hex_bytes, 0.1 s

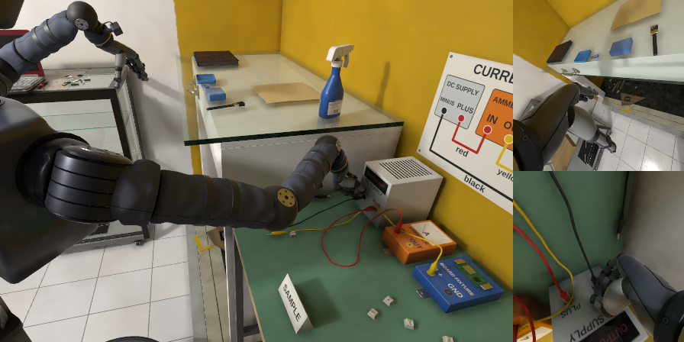R 343 545 758, 85 47 -25, -19 71 68, 0, tips 19 35 106, 19 57 107, 7 45 62, -10 43 55, -22 42 51. L -409 260 991, 0 100 0, -47 0 -88, 96, tips 15 12 123, 21 -106 124, 4 -106 125, -13 -107 122, -28 -104 102. Camera 599, 1 52 86, 100 -2 0

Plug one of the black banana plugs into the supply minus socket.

7EE7FF817800800800FFF800800800800800800800800800800800800800800800800800800800800800000800800800800800800800800800800800800800800800
